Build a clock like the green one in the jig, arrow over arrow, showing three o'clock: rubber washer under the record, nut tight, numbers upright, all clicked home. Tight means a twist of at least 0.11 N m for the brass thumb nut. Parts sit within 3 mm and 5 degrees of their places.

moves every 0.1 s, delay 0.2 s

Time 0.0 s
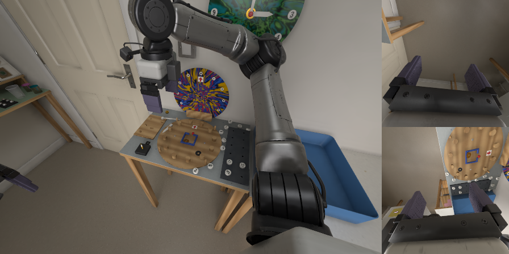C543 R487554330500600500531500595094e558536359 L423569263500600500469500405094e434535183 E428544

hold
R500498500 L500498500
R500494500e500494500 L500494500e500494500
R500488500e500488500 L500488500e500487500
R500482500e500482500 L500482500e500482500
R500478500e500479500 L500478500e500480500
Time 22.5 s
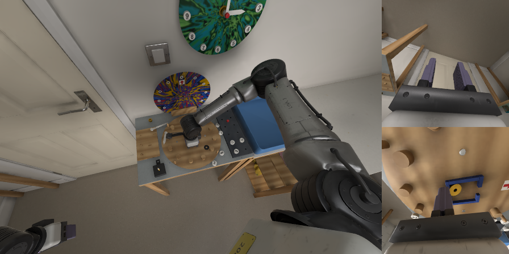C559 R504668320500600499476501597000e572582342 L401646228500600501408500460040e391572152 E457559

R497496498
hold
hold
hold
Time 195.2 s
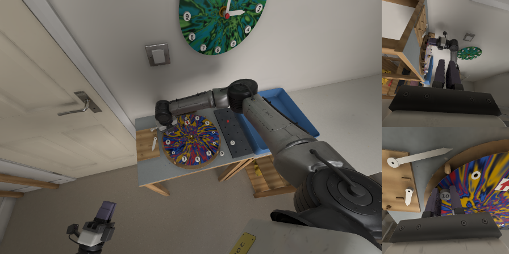C559 R475668339500600500585500552021e554597338 L432644252521498598500400498008e394592152 E457559

hold
hold
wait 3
R500499500
R501489500
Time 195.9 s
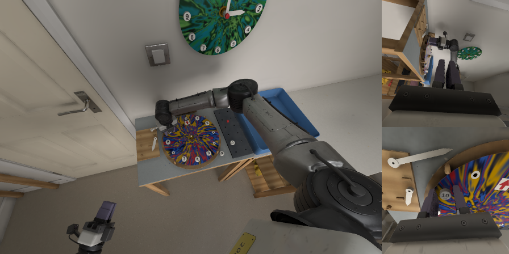C559 R475667339500600500585500552033e554597338 L432644252521498598500400498008e394592152 E457559

R504477500
R516470498
R531472494
R544483492
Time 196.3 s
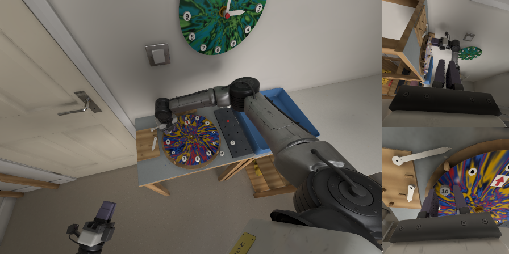C559 R476663339500600500585500552033e555595338 L432644252521498598500400498008e394592152 E457559

R551494491e548491502
R553499490e550492499
R553500490499501500500e550492496
R553501490e550492493
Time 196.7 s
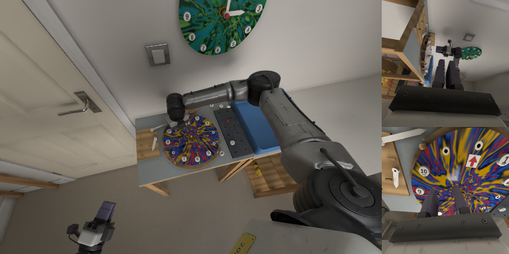C559 R493655336500600500585500552033e572590341 L432644252521498598500400498008e394592152 E457559

R554501490e550491490
R553500491500500499500e550491487
R553500491e548490484
R553500490e549487481
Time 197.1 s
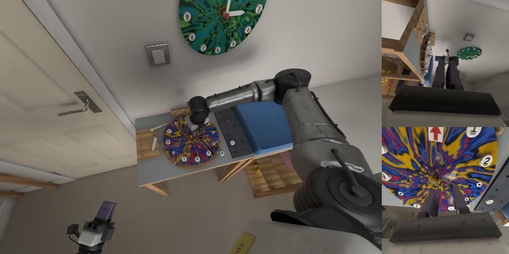C559 R515655331500600500586500552033e594586338 L432644252521498598500400498008e394592152 E457559

R553501490500501500500e548485478
R553501490
R552502491
R549510492
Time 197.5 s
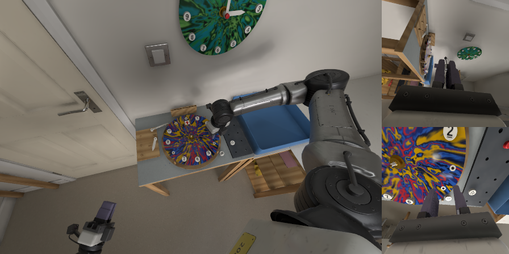C559 R538655327500600500586500551033e615581330 L432644252521498598500400498008e394592152 E457559

R542519493499501499500
R526525495
R511526498500500500500
R502517500
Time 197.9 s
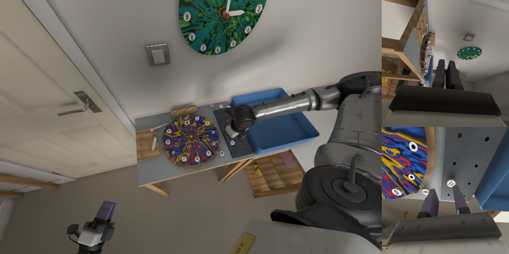C559 R558659324500600500586500550033e631575319 L432644252521498598500400498008e394592152 E457559

hold
hold
hold
hold
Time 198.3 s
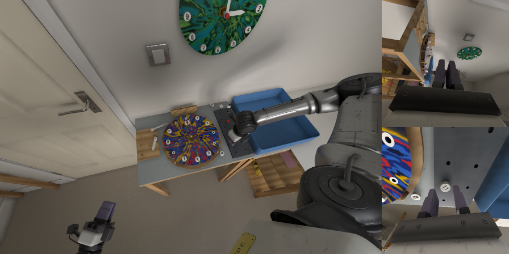C559 R561666323500600500586500550033e630576319 L432644252521498598500400498008e394592152 E457559

hold
R500508500
R500516501
R499518500
R500513500
